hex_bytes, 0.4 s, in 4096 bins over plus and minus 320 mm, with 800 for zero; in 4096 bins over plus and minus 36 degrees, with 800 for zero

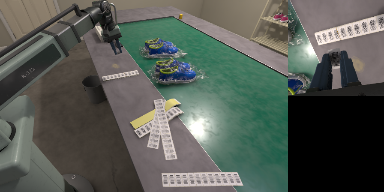R -143 407 820, 25 97 -1, -95 24 -22, 19. Camera 1339, 0 67 74, 100 -1 0

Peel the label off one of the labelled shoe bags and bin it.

698B6A76D5C2736708DB7
